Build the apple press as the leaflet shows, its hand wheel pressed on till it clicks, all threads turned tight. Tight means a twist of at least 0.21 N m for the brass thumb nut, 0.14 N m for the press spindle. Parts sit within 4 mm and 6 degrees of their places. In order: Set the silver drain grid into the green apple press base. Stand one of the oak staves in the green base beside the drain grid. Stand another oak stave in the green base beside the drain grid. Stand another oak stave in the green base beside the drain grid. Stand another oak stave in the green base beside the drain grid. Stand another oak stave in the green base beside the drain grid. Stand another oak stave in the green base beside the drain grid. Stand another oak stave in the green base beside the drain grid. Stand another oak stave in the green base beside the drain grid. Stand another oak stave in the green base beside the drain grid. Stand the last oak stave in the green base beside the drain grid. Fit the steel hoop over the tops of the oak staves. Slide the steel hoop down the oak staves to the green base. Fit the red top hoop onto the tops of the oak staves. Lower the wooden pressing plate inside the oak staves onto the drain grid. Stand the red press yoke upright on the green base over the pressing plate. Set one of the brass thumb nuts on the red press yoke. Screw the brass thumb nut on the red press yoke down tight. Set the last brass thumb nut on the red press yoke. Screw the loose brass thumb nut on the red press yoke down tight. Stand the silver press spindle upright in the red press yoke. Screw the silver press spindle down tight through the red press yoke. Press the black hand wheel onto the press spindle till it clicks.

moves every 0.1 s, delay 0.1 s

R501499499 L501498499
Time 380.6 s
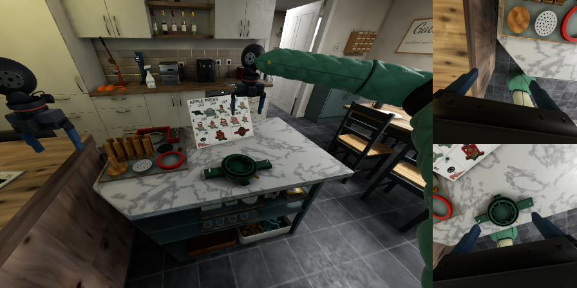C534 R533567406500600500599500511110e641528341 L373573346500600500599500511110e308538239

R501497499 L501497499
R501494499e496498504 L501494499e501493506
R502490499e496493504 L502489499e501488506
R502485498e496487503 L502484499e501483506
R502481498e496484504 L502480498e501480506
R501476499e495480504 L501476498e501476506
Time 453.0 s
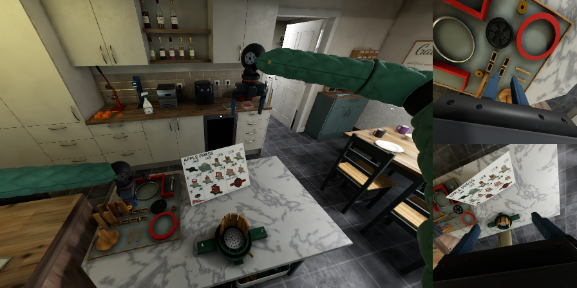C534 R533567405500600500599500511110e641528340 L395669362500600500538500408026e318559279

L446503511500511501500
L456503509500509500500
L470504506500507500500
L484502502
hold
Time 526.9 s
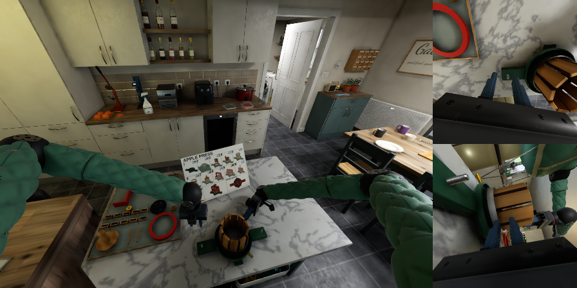C535 R535685351435500424500400500020e644601332 L475674337503600500600497492032e359567329

R516453512500502500500 L450531512500515502500e476503480
R522452517500503500500 L451531511500515501500e479503481
R525454520500503500500 L453530511501514501500e479504481
R526454521500503500500 L461526509501512501500e480516479
R526455522500503500500 L472522506500509501500e486522483
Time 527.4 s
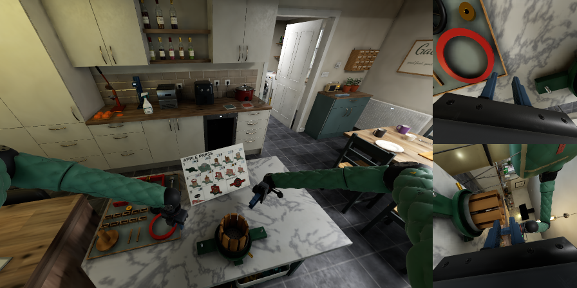C534 R543664358432500427500400500020e655588327 L451689343501600500594499467032e346568318

R525455521499503500500 L485512502
R525455521499503500500 L495503500
R527455521500503501500e508483495
R527456520500503501500e506482497 L500499499
R525455520500502500500
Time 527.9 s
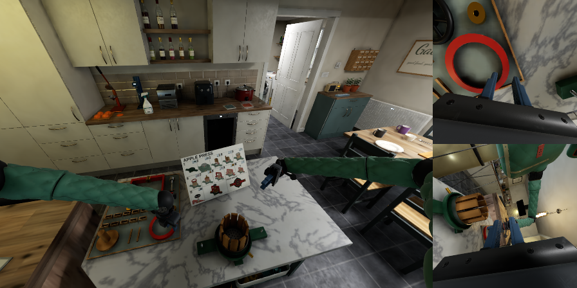C534 R557641370428500431500400500020e664577321 L443695345500600500591500459032e341573312

R525455520500503500500
R524456520500503500500
R524457519500503500500
R520462517500502500500
R515473512e497492505
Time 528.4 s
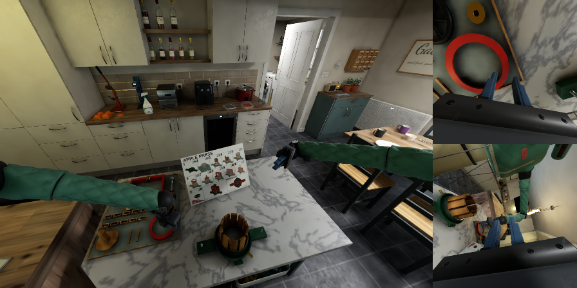C534 R570619381424500435500400500020e669568315 L443696345500600500591500460032e341573312

R508484506500501500500
hold
R499497499
hold
L499500499
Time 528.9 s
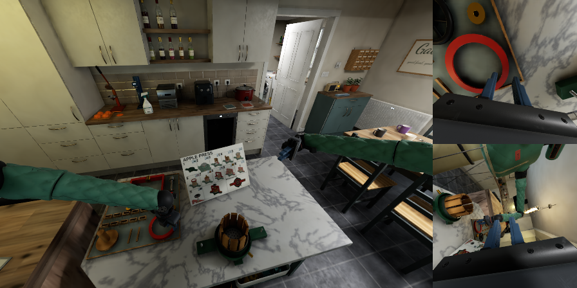C534 R574611385423500436500400500020e670565314 L443695345500600500591500460032e341573312

L499506499
L499512499
L500515498
L500513498
L500508498
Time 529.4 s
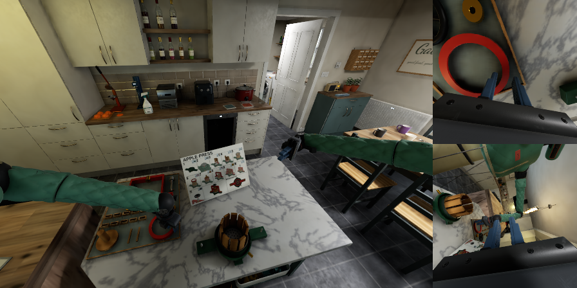C534 R574611385423500436500400500020e670565314 L443700345500600500591500460032e341576313

hold
hold
hold
L499499499500500500468
hold
hold
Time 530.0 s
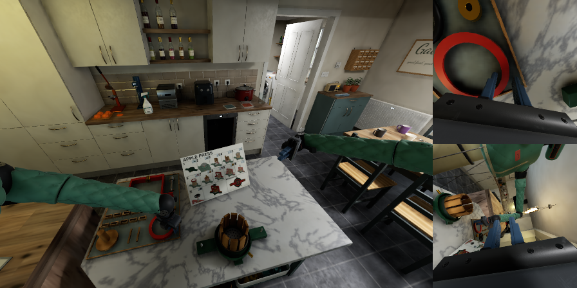C534 R574611385423500436500400500020e670565314 L443701345500600500591500460030e342577313

hold
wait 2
L500491498e503494504
L501477498e501487503
L508463498e502481505
L519456495e507482510
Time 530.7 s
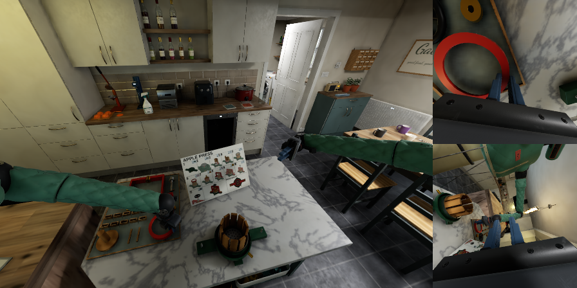C534 R574612385423500436500400500020e670565314 L443698345500600500591500460015e342575313

L532457493501499500500e516485518
L543466491500498500500e526493526
L550471490500498500500e533497531
L552475489500498500500e539501533
L551476489500498500500e540500532
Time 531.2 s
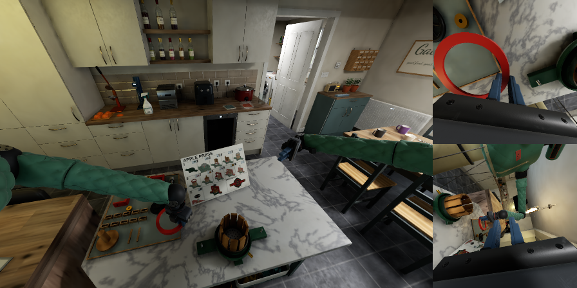C534 R574612385423500436500400500020e670565314 L461680342500600500592500462015e350569322

L551476490500498500500e541499531
R498497497500500500500 L550475489500498500500e544498530
R498498497 L552475488500498500500e546497530
L552475489500498500500e548498528
L552475490e547499525
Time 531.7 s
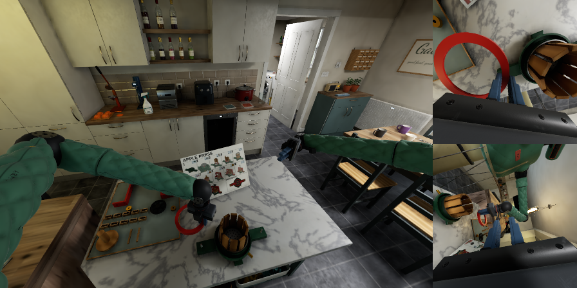C534 R574612384423500436500400500020e670565313 L487668337500600500594500465015e370567337

L551474490501498500500e548498523
L551476489e551496522
L551476489500498500500e552496520
L551476490500498499500e551495517
L550486489500498499500
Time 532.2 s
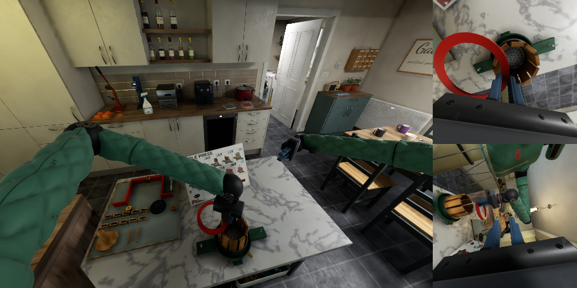C535 R573612384423500436500400500020e669565313 L514656332499600500595501468015e394565349

L546505490500498500500
L534521492
L516529496
L503524498
L498512498
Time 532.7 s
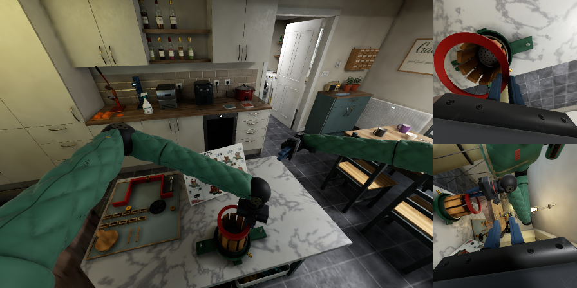C535 R573612384423500436500400500020e668565314 L533659329499600500596500471015e414570354

hold
hold
L500498499
hold
hold
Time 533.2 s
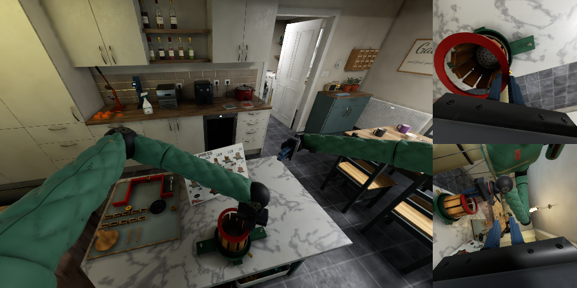C534 R573611384423500436500400500020e669565313 L534663329500600500596500471015e415573354

L499498500
hold
hold
hold
hold
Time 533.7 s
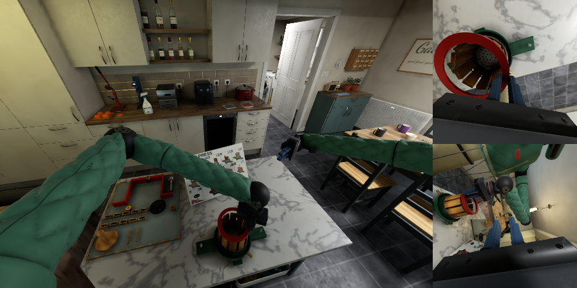C535 R573612384423500436500400500020e669565313 L533663329500600500596500471015e415573353

L500505499e504504500
L499511499e504506500
L499514498
L498513498
L499507499
